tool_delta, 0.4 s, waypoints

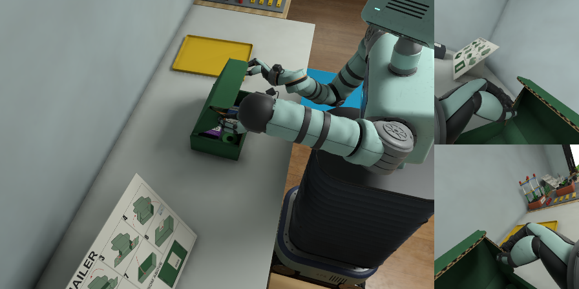R 78 845 946, -96 25 -9, -9 0 100, 0, tips 13 31 105, 18 42 105, 3 42 105. L 22 846 733, -80 25 54, 56 1 83, 2, tips 13 -31 105, 17 -46 105, 5 -45 107. Base. Camera 1812, 1 80 60, 100 -1 0

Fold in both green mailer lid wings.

R454492491500499500500t502518493i498487495m500497499 L455509489499499499498t501483493i499510496m499509495 B500500500
